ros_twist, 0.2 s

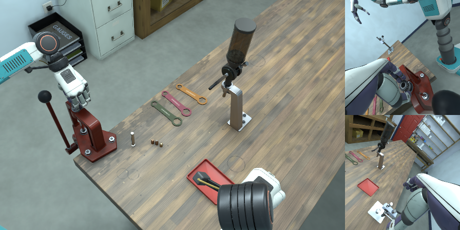R 520 -233 437, 0 0 -100, 100 0 0, 93, tips 15 -10 122, 21 103 119, 4 105 123, -13 105 119, -28 101 98. L 498 402 201, 0 0 -100, 3 100 0, 32, tips 15 -24 122, 21 -71 123, 4 -71 123, -12 -71 120, -28 -73 108. Camera 205 -257 1085, 46 36 -81, 68 -73 6

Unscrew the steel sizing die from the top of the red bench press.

right_twist: {linear: {x: 0.000, y: 0.000, z: 0.000}, angular: {x: 0.00, y: 0.00, z: 0.00}}
right_gripper: {position: 0.093}
right_thumb: {thumb_x: 0.000, thumb_y: 0.000, thumb_z: 0.000}
right_index: {index_x: 0.000, index_y: 0.000, index_z: 0.000}
right_middle: {middle_x: 0.000, middle_y: 0.000, middle_z: 0.000}
right_ring: {ring_x: 0.000, ring_y: 0.000, ring_z: 0.000}
right_little: {little_x: 0.000, little_y: 0.000, little_z: 0.000}
left_twist: {linear: {x: 0.000, y: 0.000, z: 0.000}, angular: {x: 0.00, y: 0.00, z: 0.04}}
left_gripper: {position: 0.030}
left_thumb: {thumb_x: -0.001, thumb_y: -0.013, thumb_z: 0.000}
left_index: {index_x: 0.000, index_y: 0.016, index_z: 0.000}
left_middle: {middle_x: 0.002, middle_y: 0.011, middle_z: -0.002}
left_ring: {ring_x: 0.000, ring_y: 0.009, ring_z: 0.000}
left_little: {little_x: 0.000, little_y: 0.005, little_z: 0.000}
